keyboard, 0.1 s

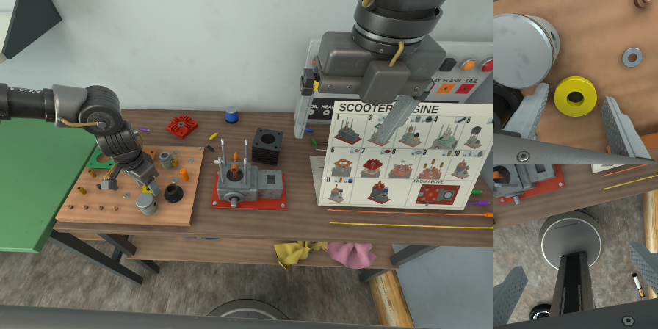R 136 225 236, 0 100 0, 100 0 -5, 110. L -301 591 372, 0 100 0, -84 0 54, 57. Base. Camera 608, 0 79 61, 100 0 0

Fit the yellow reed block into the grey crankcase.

-
